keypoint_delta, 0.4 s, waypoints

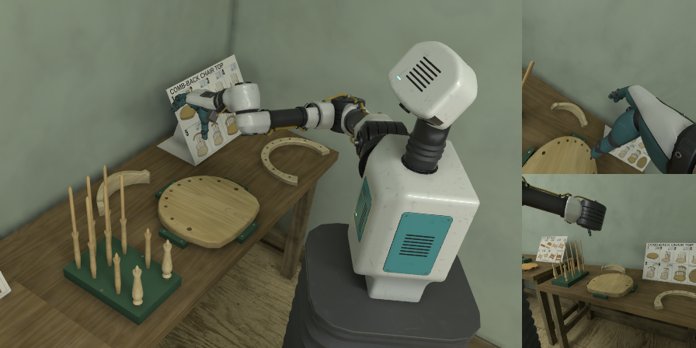R -101 838 1329, -27 93 24, -80 -35 49, 96, tips 15 -12 123, 23 106 124, 6 106 125, -10 40 66, -21 39 60. Base. Camera 1244, 7 60 80, 99 -12 0

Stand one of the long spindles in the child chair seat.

R489544517522495476525521495t500500500i500500500m500500500r500500500l500500500 B500500500
